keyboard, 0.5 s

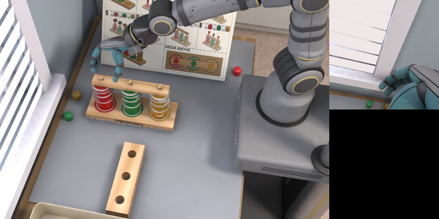R -134 802 655, -24 89 -39, -85 0 53, 48, tips 13 9 105, 20 70 106, 5 69 106. Base. Camera 1848, 1 83 56, 100 -2 0

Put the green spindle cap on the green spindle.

> a14 f20 s7 k2 e15 j1
